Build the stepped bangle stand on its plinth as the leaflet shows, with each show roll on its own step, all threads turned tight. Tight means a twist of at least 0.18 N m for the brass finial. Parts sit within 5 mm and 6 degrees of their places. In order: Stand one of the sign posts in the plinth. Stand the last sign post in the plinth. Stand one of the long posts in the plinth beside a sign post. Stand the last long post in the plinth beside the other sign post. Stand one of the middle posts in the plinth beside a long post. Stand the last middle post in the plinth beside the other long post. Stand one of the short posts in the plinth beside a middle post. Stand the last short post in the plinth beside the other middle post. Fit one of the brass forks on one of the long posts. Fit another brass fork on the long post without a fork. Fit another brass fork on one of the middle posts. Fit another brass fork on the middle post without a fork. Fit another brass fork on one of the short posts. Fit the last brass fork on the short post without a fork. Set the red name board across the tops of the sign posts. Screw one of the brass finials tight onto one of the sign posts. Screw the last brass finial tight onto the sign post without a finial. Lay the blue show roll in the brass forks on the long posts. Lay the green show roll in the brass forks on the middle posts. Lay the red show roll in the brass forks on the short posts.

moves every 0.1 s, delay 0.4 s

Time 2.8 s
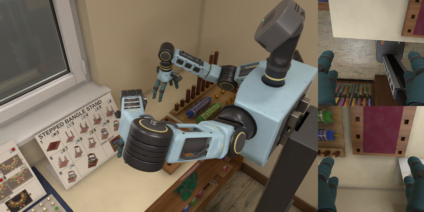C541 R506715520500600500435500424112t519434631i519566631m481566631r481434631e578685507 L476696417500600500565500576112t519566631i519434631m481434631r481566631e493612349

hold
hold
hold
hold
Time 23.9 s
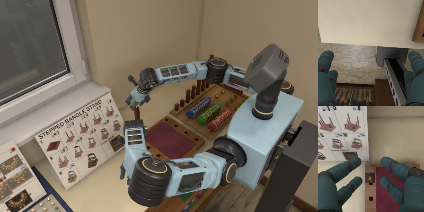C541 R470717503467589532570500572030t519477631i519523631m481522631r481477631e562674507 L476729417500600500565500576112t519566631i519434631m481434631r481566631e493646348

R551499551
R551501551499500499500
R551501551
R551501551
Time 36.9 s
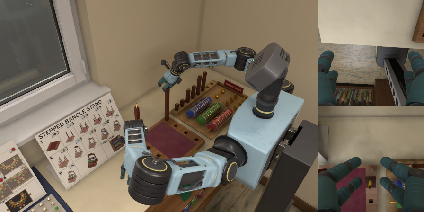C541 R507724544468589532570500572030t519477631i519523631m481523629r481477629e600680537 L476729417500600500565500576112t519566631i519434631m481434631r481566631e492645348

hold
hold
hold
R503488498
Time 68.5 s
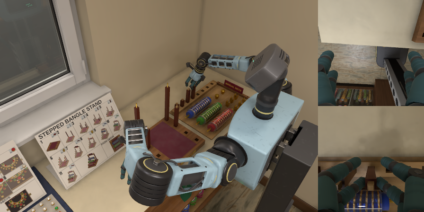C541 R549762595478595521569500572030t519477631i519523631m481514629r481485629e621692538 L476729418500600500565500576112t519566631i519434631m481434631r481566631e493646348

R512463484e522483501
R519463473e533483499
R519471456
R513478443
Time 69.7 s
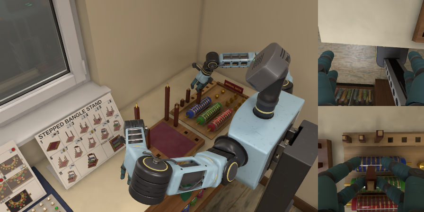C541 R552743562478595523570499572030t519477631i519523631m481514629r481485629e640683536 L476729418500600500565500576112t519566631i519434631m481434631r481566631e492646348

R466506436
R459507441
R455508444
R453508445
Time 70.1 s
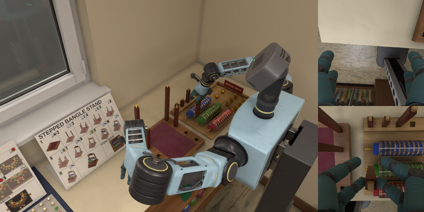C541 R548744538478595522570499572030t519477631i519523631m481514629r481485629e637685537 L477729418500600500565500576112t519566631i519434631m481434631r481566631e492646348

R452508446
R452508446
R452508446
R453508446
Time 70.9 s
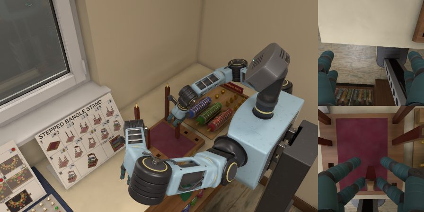C541 R517749501479595522570499571030t519477631i519523631m481514629r481485629e594693533 L476729417500600500565500576112t519566631i519434631m481434631r481566631e492646348

R476506473
R483505481
R491503489
hold
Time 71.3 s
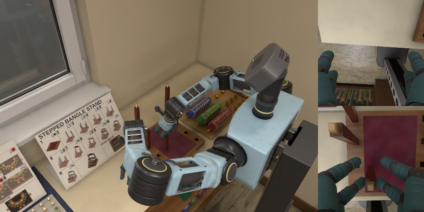C541 R502752485479595522570499571030t519477631i519523631m481514629r481485629e576695521 L476729417500600500565500576112t519566631i519434631m481434631r481566631e492646348

hold
hold
hold
hold
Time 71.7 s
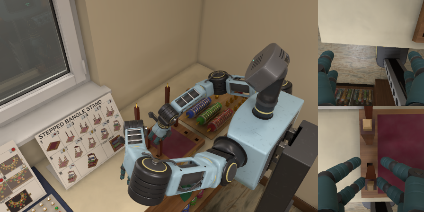C541 R496754478479595522570499572030t519477631i519523631m481514629r481485629e569696513 L476729417500600500565500576112t519566631i519434631m481434631r481566631e492646348

R502499501
R502499502
hold
R502500501
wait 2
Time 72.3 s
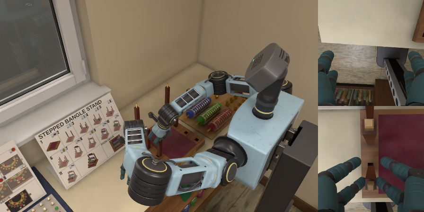C541 R495754478478595521570500572030t519477631i519523631m481514629r481485629e569696513 L476729417500600500565500576112t519566631i519434631m481434631r481566631e492646348

R501500500
R500500501
R499501501
R498501502
R498501502
R499501502
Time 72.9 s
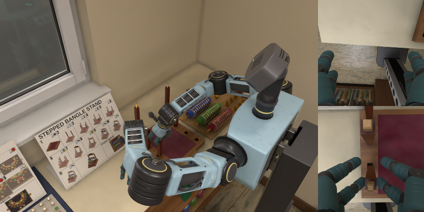C541 R496754478478595521570500572030t519477631i519523631m481514629r481485629e569696513 L476729417500600500565500576112t519566631i519434631m481434631r481566631e492646348

R500502501
R501503500
R501504500
R501506500
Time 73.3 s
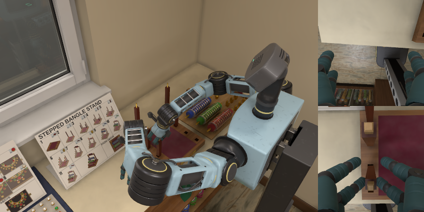C541 R495755479478595521570500572030t519477631i519523631m481514629r481485629e568696512 L476729417500600500565500576112t519566631i519434631m481434631r481566631e492646348

R501509500
R502512500
R502513500
R502513500
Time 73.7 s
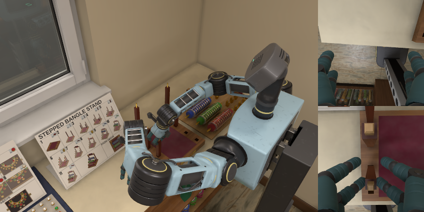C541 R494756479478595521570500572030t519477631i519523631m481514629r481485629e568697512 L476729417500600500565500576112t519566631i519434631m481434631r481566631e492646348

R502509500
hold
hold
hold
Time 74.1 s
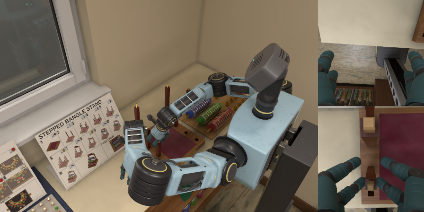C541 R494760479478595521570500572030t519477631i519523631m481514629r481485629e568698511 L476729417500600500565500576112t519566631i519434631m481434631r481566631e492646348

Rm500506499r500493499
Rm500505499r500495499
Rm500505498r500495498
Rm500508500r500494500
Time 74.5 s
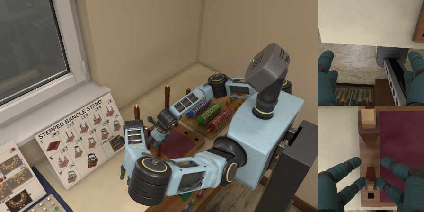C541 R494762479478595521570500572030t519477631i519523631m481514629r481485629e569699511 L476729417500600500565500576112t519566631i519434631m481434631r481566631e492646348

Rm500505502r500496502
Rm500501502r500500502
Rm500499502r500501502
Rm500500502r500500502
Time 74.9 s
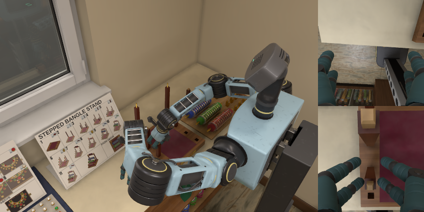C541 R494762479478595521570500572030t519477631i519523631m481519627r481480627e569699511 L476729417500600500565500576112t519566631i519434631m481434631r481566631e492646348

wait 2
R503488498
R505475497
R507459495
R512450497
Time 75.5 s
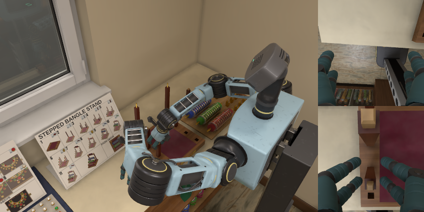C541 R494762479478595521570500572030t519477631i519523631m481523631r481477631e569699511 L476729417500600500565500576112t519566631i519434631m481434631r481566631e492646348

R523457510
R536471528
R545486543
R550495550500500499500
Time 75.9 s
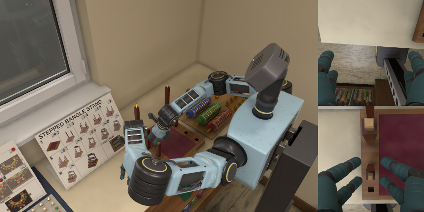C541 R495753478478595521570500572030t519477631i519523631m481523631r481477631e569697512 L476729417500600500565500576112t519566631i519434631m481434631r481566631e492646348

R551498552
R552500551
R551500551
R552500551
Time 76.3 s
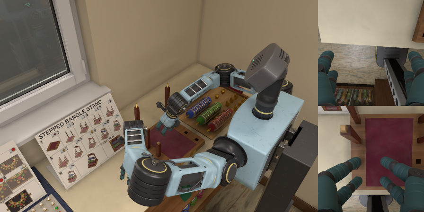C541 R507744487477595521569501572030t519477631i519523631m481523631r481477631e576692522 L476729417500600500565500576112t519566631i519434631m481434631r481566631e492646348

R552500552
R552500552
R550501553
R547501555
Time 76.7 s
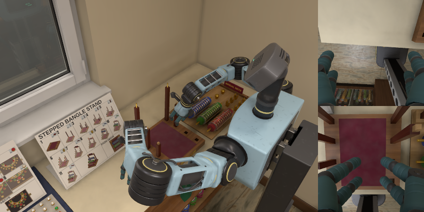C541 R523744504477595521569501572030t519477631i519523631m481523631r481477631e596691534 L476729417500600500565500576112t519566631i519434631m481434631r481566631e492646348

R537503559
R526505563
R510508566
R498510568
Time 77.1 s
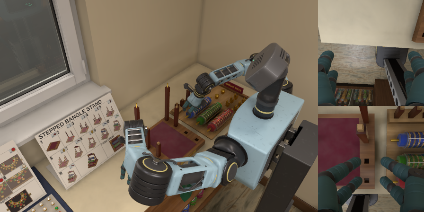C541 R540744521477595521569500572030t519477631i519523631m481523631r481477631e620688539 L476729418500600500565500576112t519566631i519434631m481434631r481566631e492646348

R490511568
R487511567
R487511565e479503503
R488511562e475502503
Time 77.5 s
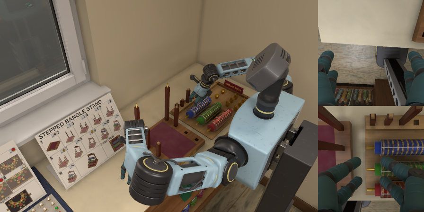C541 R548746542478595521569500572030t519477631i519523631m481523631r481477631e636686537 L477729417500600500565500576112t519566631i519434631m481434631r481566631e492646348

R491511554
R495510546
R498509534
R500507524
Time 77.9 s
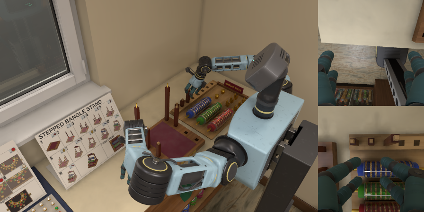C541 R544750565479596520569500572030t519477631i519523631m481523631r481477631e632687538 L476729418500600500565500576112t519566631i519434631m481434631r481566631e492646348

R501504514
hold
R500500501
hold
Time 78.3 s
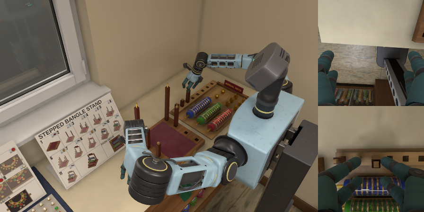C541 R543754580479595520569500572030t519477631i519523631m481523631r481477631e625688539 L476729418500600500565500576112t519566631i519434631m481434631r481566631e492646348

hold
hold
hold
hold
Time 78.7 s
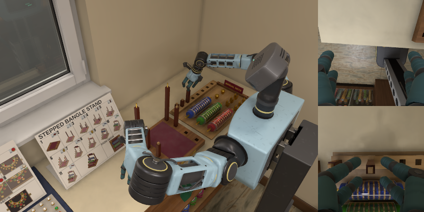C541 R543754583478595521569500572030t519477631i519523631m481523631r481477631e623689539 L476729418500600500565500576112t519566631i519434631m481434631r481566631e492646348

R500499498
hold
hold
R501499498
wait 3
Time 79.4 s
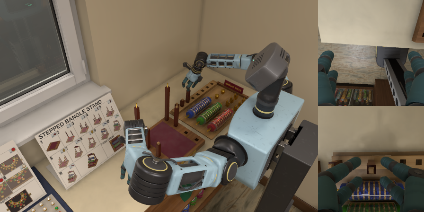C541 R542754583478595521570500572030t519477631i519523631m481523631r481477631e623689539 L476729418500600500565500576112t519566631i519434631m481434631r481566631e492646348

R498509503
R495517506
R493522508
R493519507
R496512504501499501500
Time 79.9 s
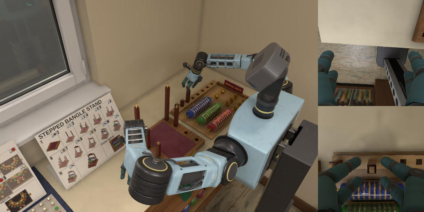C541 R542754583478595521570500572030t519477631i519523631m481523631r481477631e623689539 L476729418500600500565500576112t519566631i519434631m481434631r481566631e492646348

hold
hold
R501500499
hold
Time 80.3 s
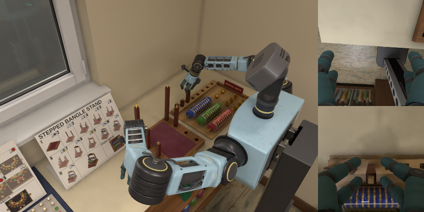C541 R540761585478595521569500572030t519477631i519523631m481523631r481477631e619691538 L476729418500600500565500576112t519566631i519434631m481434631r481566631e492646348

hold
Rm500495501r500505501
Rm500488496r500512496
Rm500488496r500512496
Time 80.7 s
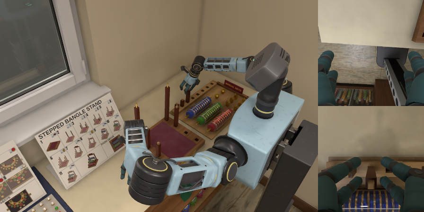C541 R540762586477595522569500573030t519477631i519523631m481523631r481477631e618692538 L477729418500600500565500576112t519566631i519434631m481434631r481566631e492646348

Rm500488496r500512496
Rm500488495r500512495
hold
hold
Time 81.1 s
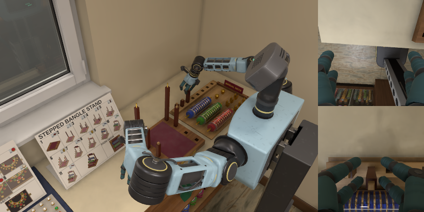C541 R540762586477595522569500573030t519477631i519523631m481519631r481481631e618692538 L476729418500600500565500576112t519566631i519434631m481434631r481566631e492646348

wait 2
R501492499
R501484499
R502474498
R505467495
R512463486500501500500
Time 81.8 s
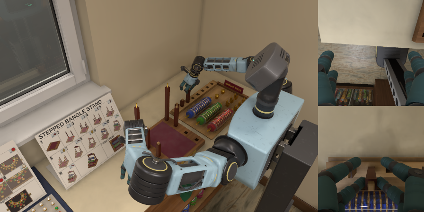C541 R540762586477595522569500573030t519477631i519523631m481515629r481485629e618692538 L476729418500600500565500576112t519566631i519434631m481434631r481566631e492646348

R519464475
R521469459
R520477446499501500500
R514486435
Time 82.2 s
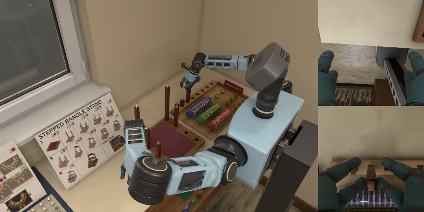C541 R540755585477595522569500573030t519477631i519523631m481515629r481485629e620689539 L476729418500600500565500576112t519566631i519434631m481434631r481566631e492646348

R509494430
R505498428499500499500
R504501428
R500504428
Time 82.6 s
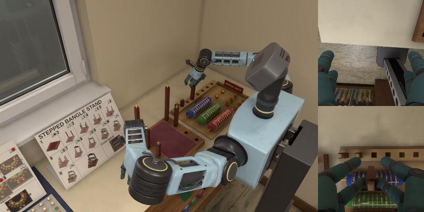C541 R546745574477595523570500572030t519477631i519523631m481515629r481485629e631685538 L477729418500600500565500576112t519566631i519434631m481434631r481566631e492646348

R495508430e483505503
R484515437e467510504
R475521446e458512504
R471522456e454516501
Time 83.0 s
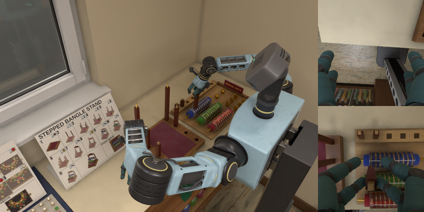C541 R548743551477595523570500571030t519477631i519523631m481515629r481485629e637685537 L476729418500600500565500576112t519566631i519434631m481434631r481566631e492645348

R473519464e459514499
R478513473
R484508480
R492504488
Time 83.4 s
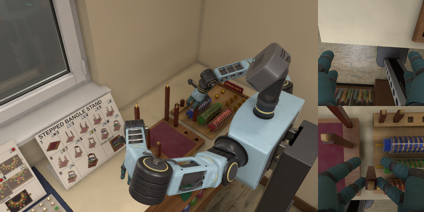C541 R543747529478595523570499571030t519477631i519523631m481515629r481485629e628687538 L477729417500600500565500576112t519566631i519434631m481434631r481566631e492646348

hold
R500500498
hold
hold
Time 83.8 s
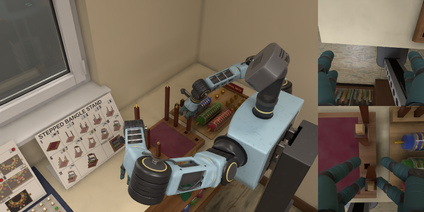C541 R534753519478595522570499571030t519477631i519523631m481515629r481485629e616692538 L476729418500600500565500576112t519566631i519434631m481434631r481566631e492646348

hold
hold
R501500501
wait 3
R501500500
R500501500
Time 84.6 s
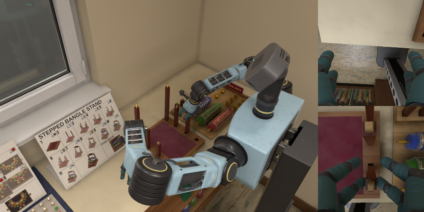C541 R533753518478595522570500572030t519477631i519523631m481515629r481485629e615692538 L476729417500600500565500576112t519566631i519434631m481434631r481566631e492646348

R499502500
R498502500
R498502501
R499502501
R500503500
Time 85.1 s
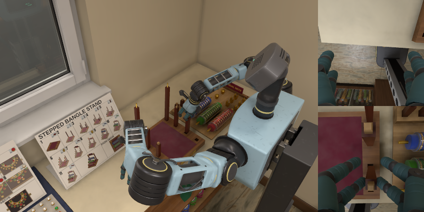C541 R533754518478595522570500572030t519477631i519523631m481515629r481485629e615692538 L476729417500600500565500576112t519566631i519434631m481434631r481566631e492646348

R500503500
R501505500
R501506500
R501509499
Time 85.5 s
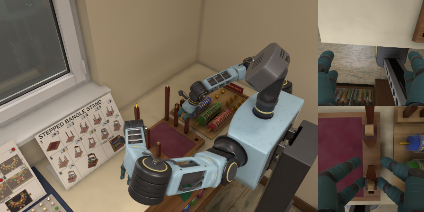C541 R532755519478595522570500572030t519477631i519523631m481515629r481485629e614693538 L476729417500600500565500576112t519566631i519434631m481434631r481566631e492646348

R501512499
R501514499
R502513499
R502509500
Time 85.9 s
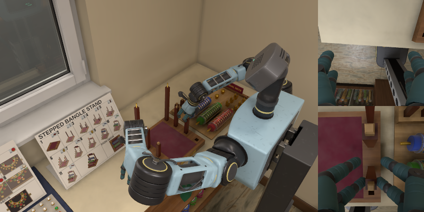C541 R532757519478595522570500572030t519477631i519523631m481515629r481485629e614693538 L476729417500600500565500576112t519566631i519434631m481434631r481566631e492646348

hold
hold
hold
hold
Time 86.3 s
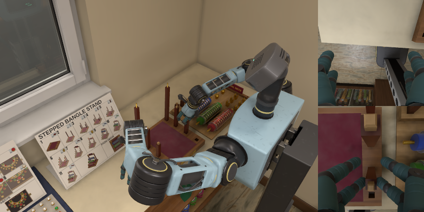C541 R532761519478595522570500572030t519477631i519523631m481515629r481485629e613695537 L476729417500600500565500576112t519566631i519434631m481434631r481566631e492646348

Rm500506499r500494499
Rm500505498r500495498
Rm500505498r500495498
Rm500508500r500492500
Rm500505502r500495502
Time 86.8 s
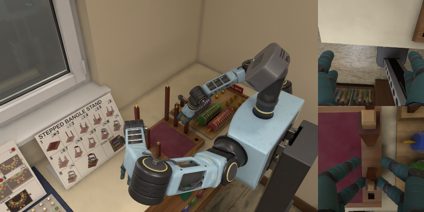C541 R532762519478595522570500572030t519477631i519523631m481515629r481485629e613696537 L476729417500600500565500576112t519566631i519434631m481434631r481566631e492646348

Rm500501502r500499502
Rm500498502r500502502
Rm500499502r500501502
hold
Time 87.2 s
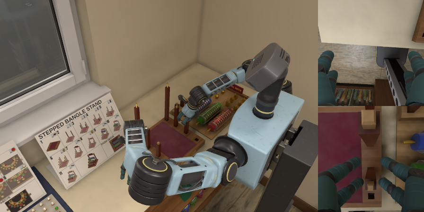C541 R532762519478595522570500572030t519477631i519523631m481522628r481478627e613696537 L476729417500600500565500576112t519566631i519434631m481434631r481566631e492646348

R501500499
hold
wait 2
R503488498
R505475497
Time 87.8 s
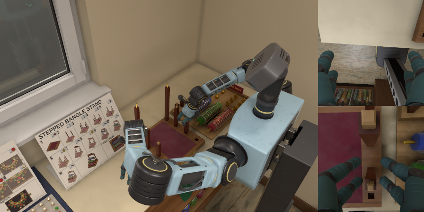C541 R532762519478595522570500572030t519477631i519523631m481523631r481478631e613696537 L476729417500600500565500576112t519566631i519434631m481434631r481566631e492646348

R508459496
R513451497499500499500
R526461512496500496500
R536478531494500493500
R537497548493500492500
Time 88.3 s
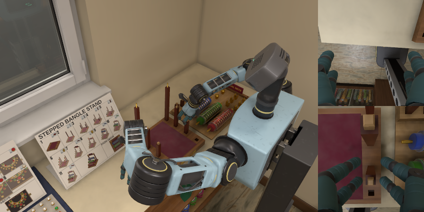C541 R533757518478595522570500572030t519477631i519523631m481523631r481478631e614694537 L476729418500600500565500576112t519566631i519434631m481434631r481566631e492646348

R528509558493500493500
R510519561495500495500
R492525560497500497500
R479528558
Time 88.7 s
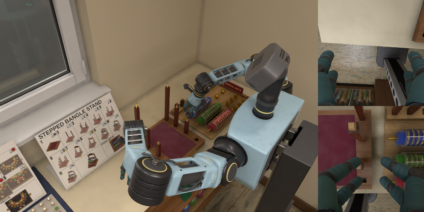C541 R541746523482597518570500572030t519477631i519523631m481522631r481478631e622689539 L476729417500600500565500576112t519566631i519434631m481434631r481566631e492646348

R473530556e466509500
R473529554
R475528552
R482524547
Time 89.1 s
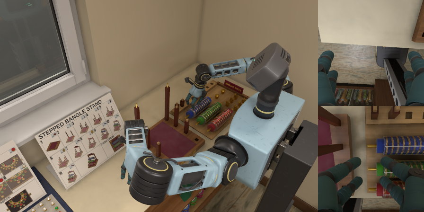C541 R544752543487599511570501572030t519477631i519523631m481523631r481478631e628688538 L477729418500600500565500576112t519566631i519434631m481434631r481566631e492646348

R488520541
R494514532
R498510524
R500505514
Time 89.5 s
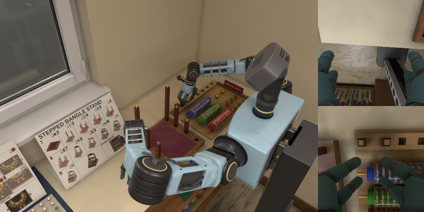C541 R535762562488599510570501572030t519477631i519523631m481523631r481478631e617691538 L476729418500600500565500576112t519566631i519434631m481434631r481566631e492645348

hold
hold
hold
R497508503
